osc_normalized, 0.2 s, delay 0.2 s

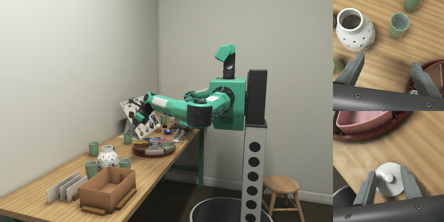R 388 -1 30, 36 49 -79, 81 -59 0, 40. L 529 434 189, 58 7 -81, 12 -99 0, 78. Base. Camera -59 1612 559, 30 -93 -20, -95 -31 -1

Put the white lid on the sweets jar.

[0.000, 0.000, 0.000, 0.000, 0.000, 0.000, 1.00, 0.000, 0.000, 0.000, 0.000, 0.000, 0.000, -0.41, 0.000, 0.000, 0.000]
